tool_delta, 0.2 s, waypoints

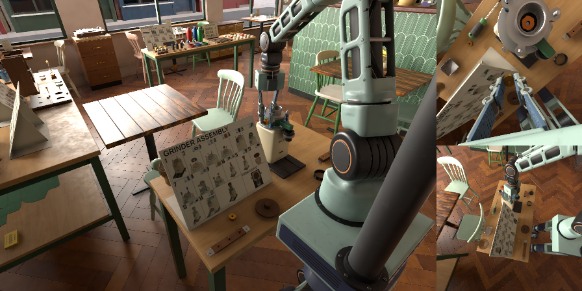R 174 458 855, 0 100 -1, 100 0 6, 23. Base. Camera 734, -2 57 82, 100 3 0

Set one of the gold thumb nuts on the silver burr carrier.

R535528483499501497491 B500500500
